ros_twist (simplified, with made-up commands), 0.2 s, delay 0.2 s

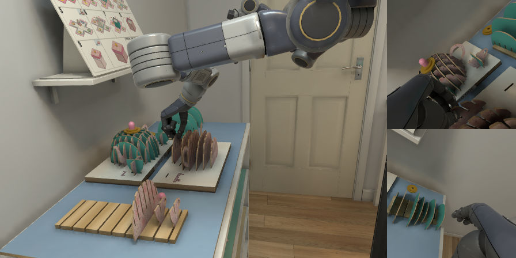R 540 -270 315, 0 0 -100, 100 0 0, 96, tips 15 -12 123, 21 106 124, 4 106 125, -13 107 122, -28 104 102. L 523 83 111, 0 -1 -100, -98 -21 0, 0, tips 16 -41 124, 21 -55 124, 4 -53 122, -10 -40 66, -21 -39 60. Base. Camera -56 787 436, 56 -77 -32, -82 -57 -6

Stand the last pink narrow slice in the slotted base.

right_twist: {linear: {x: 0.000, y: 0.000, z: 0.000}, angular: {x: 0.00, y: 0.00, z: 0.00}}
right_gripper: {position: 0.096}
right_thumb: {thumb_x: 0.000, thumb_y: 0.000, thumb_z: 0.000}
right_index: {index_x: 0.000, index_y: 0.000, index_z: 0.000}
right_middle: {middle_x: 0.000, middle_y: 0.000, middle_z: 0.000}
right_ring: {ring_x: 0.000, ring_y: 0.000, ring_z: 0.000}
right_little: {little_x: 0.000, little_y: 0.000, little_z: 0.000}
left_twist: {linear: {x: 0.000, y: 0.001, z: -0.012}, angular: {x: 0.00, y: 0.00, z: 0.00}}
left_gripper: {position: 0.000}
left_thumb: {thumb_x: 0.000, thumb_y: 0.000, thumb_z: 0.000}
left_index: {index_x: 0.000, index_y: 0.000, index_z: 0.000}
left_middle: {middle_x: 0.000, middle_y: 0.000, middle_z: 0.000}
left_ring: {ring_x: 0.000, ring_y: 0.000, ring_z: 0.000}
left_little: {little_x: 0.000, little_y: 0.000, little_z: 0.000}
cmd_vel: {linear: {x: 0.000, y: 0.000}, angular: {z: 0.00}}
